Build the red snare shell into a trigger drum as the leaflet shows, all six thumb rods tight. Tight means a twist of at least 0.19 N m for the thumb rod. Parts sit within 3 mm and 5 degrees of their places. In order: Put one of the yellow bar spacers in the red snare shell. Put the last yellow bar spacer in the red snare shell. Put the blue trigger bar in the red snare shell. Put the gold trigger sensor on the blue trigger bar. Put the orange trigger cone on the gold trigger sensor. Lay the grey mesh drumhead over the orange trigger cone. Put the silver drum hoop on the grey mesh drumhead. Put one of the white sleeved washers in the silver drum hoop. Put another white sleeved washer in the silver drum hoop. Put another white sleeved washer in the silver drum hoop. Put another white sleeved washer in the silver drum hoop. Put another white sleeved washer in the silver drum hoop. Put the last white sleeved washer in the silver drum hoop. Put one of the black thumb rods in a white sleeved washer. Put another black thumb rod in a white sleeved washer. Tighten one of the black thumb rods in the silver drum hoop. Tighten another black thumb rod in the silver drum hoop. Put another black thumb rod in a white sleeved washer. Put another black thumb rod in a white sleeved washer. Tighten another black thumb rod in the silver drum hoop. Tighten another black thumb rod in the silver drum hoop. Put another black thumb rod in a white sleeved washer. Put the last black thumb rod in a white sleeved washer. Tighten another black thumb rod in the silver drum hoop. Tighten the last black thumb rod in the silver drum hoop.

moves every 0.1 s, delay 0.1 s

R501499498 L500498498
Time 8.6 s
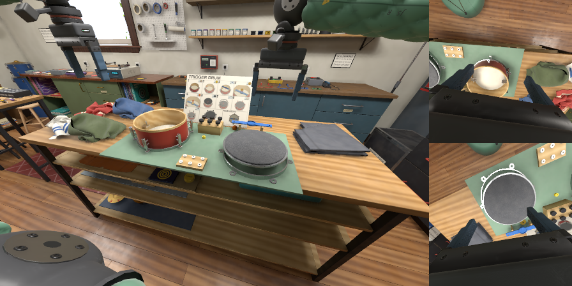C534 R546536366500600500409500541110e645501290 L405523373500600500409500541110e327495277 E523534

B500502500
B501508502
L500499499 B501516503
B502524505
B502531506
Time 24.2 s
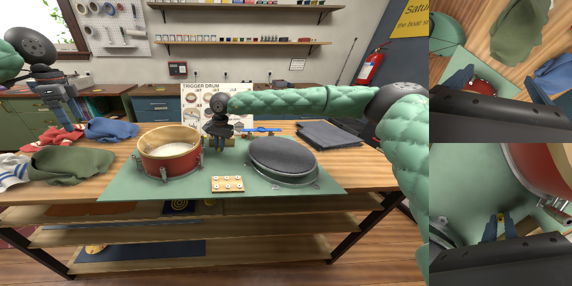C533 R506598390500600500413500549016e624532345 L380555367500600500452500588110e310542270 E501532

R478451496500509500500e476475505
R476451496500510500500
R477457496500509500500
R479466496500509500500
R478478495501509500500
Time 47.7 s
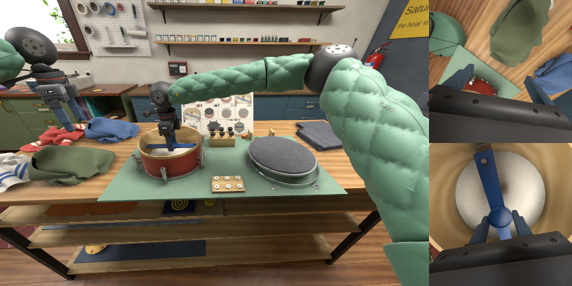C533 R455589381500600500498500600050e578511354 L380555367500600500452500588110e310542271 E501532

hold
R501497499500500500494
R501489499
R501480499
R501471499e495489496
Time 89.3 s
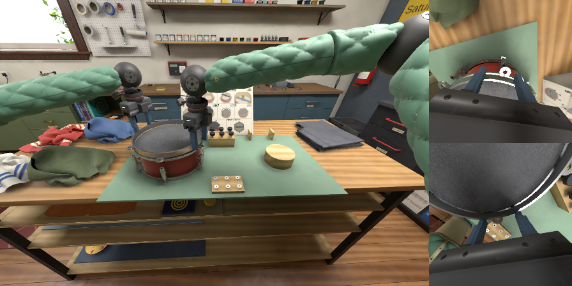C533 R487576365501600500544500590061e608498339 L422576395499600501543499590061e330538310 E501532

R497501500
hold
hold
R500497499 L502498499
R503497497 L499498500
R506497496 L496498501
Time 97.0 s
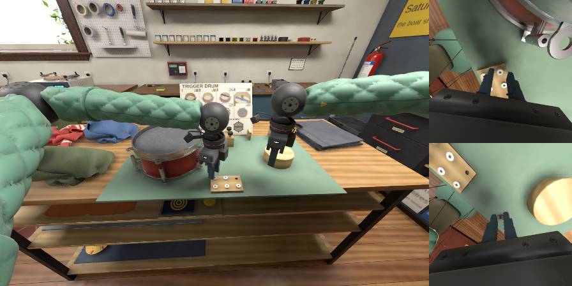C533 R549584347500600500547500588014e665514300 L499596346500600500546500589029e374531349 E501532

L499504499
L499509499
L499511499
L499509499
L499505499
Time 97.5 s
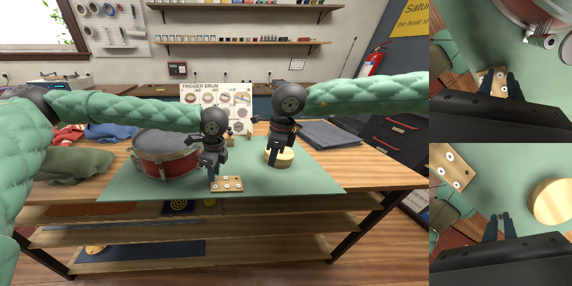C533 R549584347500600500547500588014e665514300 L499600346500600500546500589029e374533349 E501532

hold
hold
L499499499500501500472
hold
L499499499500500500500
hold
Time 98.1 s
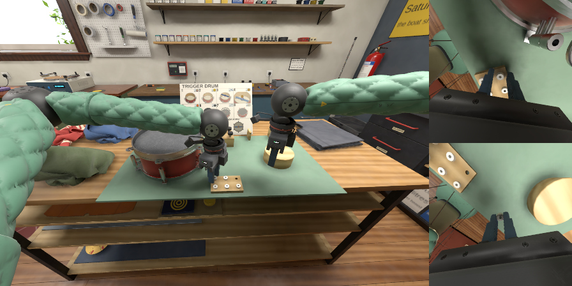C533 R549584347500600500547500588014e665514300 L499601346500600500547500588027e374534350 E501532

hold
hold
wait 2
L499490499e501495499
L498479500e499489497
L492466504e492485492
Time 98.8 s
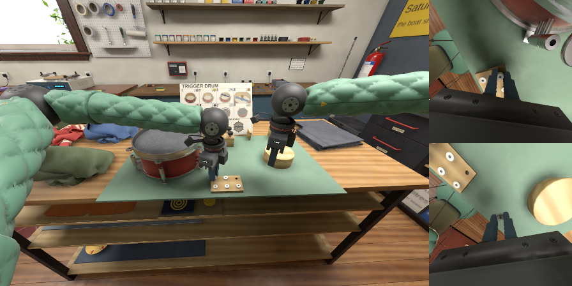C533 R549584347500600500547500588014e665514300 L499598346500600500547500588014e374533349 E501532

L485458508
L479453512
L476452514
L475457514e481487483
R498498500 L476464514
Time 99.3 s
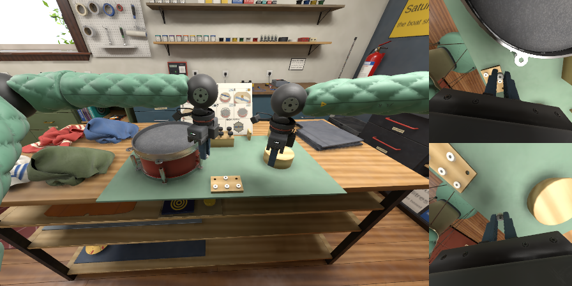C533 R549584347500600500547500588014e665514300 L490577352500600500547500588014e366525342 E501532

R490496501 L481478511
R479494504 L482487511
R465490507 L475494514
R454487510e460480536 L465497520
R447485510e454479538 L458499525e474512482
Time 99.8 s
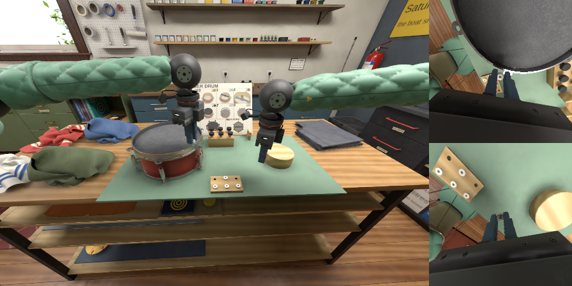C533 R539582350500600500547500588014e658510307 L478568360500600500547500588014e356523335 E501532

R444484511e451481538 L454498528e473512480
R445484510e450484535 L453498529e474513481
R446485511501501501500e449485533 L453499529e477514481
R445484511e448487531 L452499530501501501500e479513482
R447485511e448490528 L453499529e482512484
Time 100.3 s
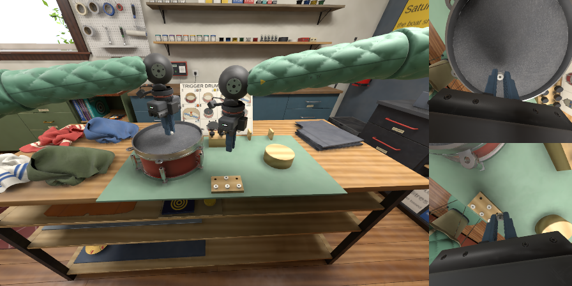C533 R511574357500600500548500588014e634499324 L455568375501600500547500588014e343528324 E501532

R450485510e450492525 L454498529e485512486
R456487509e456495521 L455498529500500500500e487510488
R468492506e467499516 L456499528e489509490
R480497503 L458500527e491508491
R491502501 L466501522
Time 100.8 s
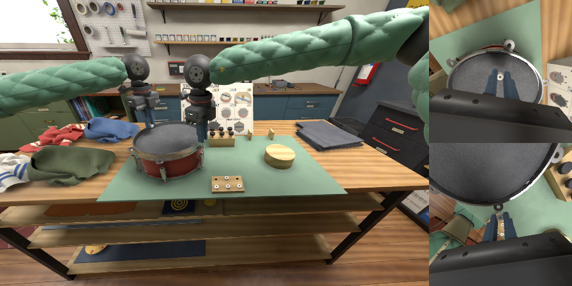C533 R489569362500600500548499588014e612493335 L431569391501600499548500588014e334533314 E501532

R498505500 L475502516
R501505499 L485504509
R501502499 L492503505
R501500499 L497502501
L500501500
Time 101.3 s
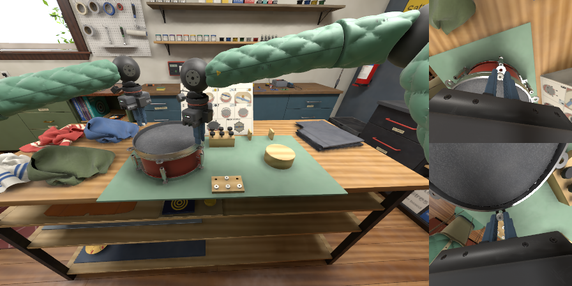C533 R487571362500600501548500588014e609494336 L421571398500600500548500588014e331536311 E501532

hold
hold
hold
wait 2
R502499499 L503498498
R503499499
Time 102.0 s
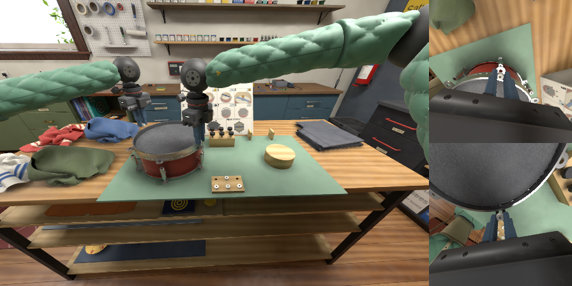C533 R487571362500600501548500588014e609494337 L421571399500600500548500588014e331536311 E501532

hold
hold
hold
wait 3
R501503499 L501503500
R500508498 L501507500
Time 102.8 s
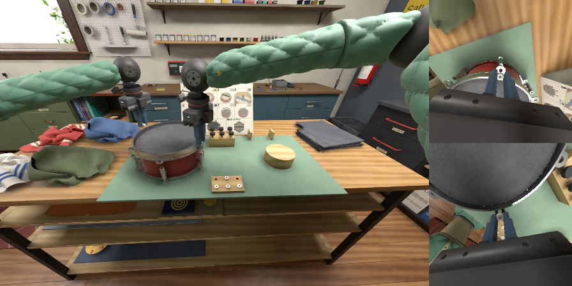C533 R487571362500600501548500588014e609494336 L421571398500600500548500588014e331536312 E501532

R500509498 L500509500
R500507499 L500507499
R501504499 L501503499
hold
L501498499
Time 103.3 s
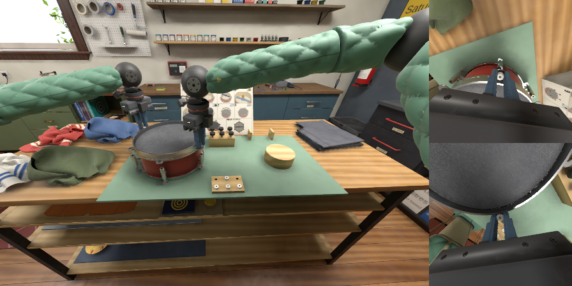C533 R487575362500600501548500588014e609496338 L421576399500600500548500588014e331538312 E501532

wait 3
R501500499 L501499499
L501500499
R501501499 L501501499
R501502499 L501502499
hold
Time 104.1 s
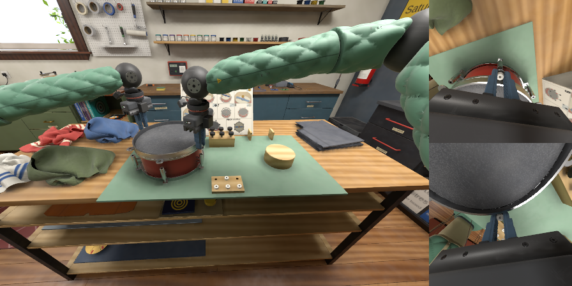C533 R487576362500600501548500588014e609496338 L421576399500600500548500588014e331538312 E501532

hold
hold
R501499499500500500512 L501499499500500500512
hold
hold
